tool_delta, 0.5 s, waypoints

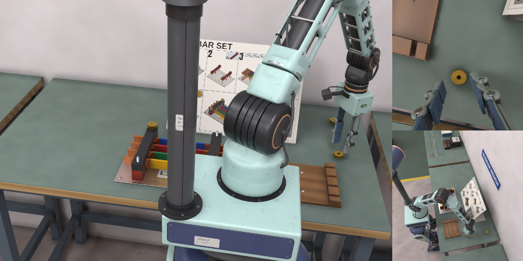R 466 800 1178, 0 100 0, -36 0 93, 44. Base. Camera 860, 2 55 84, 100 -3 0

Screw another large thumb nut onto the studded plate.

R501502536500500500500 B500500500
